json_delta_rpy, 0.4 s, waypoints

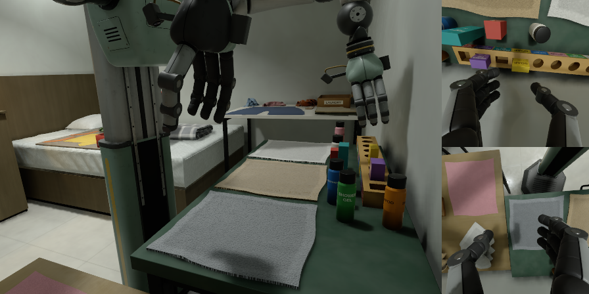R 420 -264 1071, -25 -7 -97, -26 97 0, 78, tips 0 -49 145, 23 47 147, 0 47 147, -23 47 147. L 556 214 1003, 22 3 -97, -26 97 -3, 54, tips 0 37 145, 23 -35 147, 0 -35 146, -23 -35 147. Base. Camera 696 -539 1121, -61 75 -25, 78 62 -5

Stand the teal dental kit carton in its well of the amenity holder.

{"right": {"position": {"x": 0.3, "y": -1.2, "z": -0.4}, "grip": 0.63, "thumb": {"thumb_x": 0.0, "thumb_y": -0.9, "thumb_z": -0.1}, "index": {"index_x": 0.0, "index_y": 0.1, "index_z": -0.1}, "middle": {"middle_x": 0.0, "middle_y": 0.4, "middle_z": 0.0}, "ring": {"ring_x": 0.0, "ring_y": 0.1, "ring_z": -0.1}}, "left": {"position": {"x": -24.6, "y": -118.1, "z": -1.1}, "rotation": {"roll": 0.8, "pitch": 1.3, "yaw": -1.5}, "grip": 0.42, "thumb": {"thumb_x": 0.0, "thumb_y": -0.2, "thumb_z": -1.0}, "index": {"index_x": 0.0, "index_y": 0.6, "index_z": 0.0}, "middle": {"middle_x": 0.0, "middle_y": 0.1, "middle_z": -0.1}, "ring": {"ring_x": 0.0, "ring_y": 0.6, "ring_z": 0.0}}}
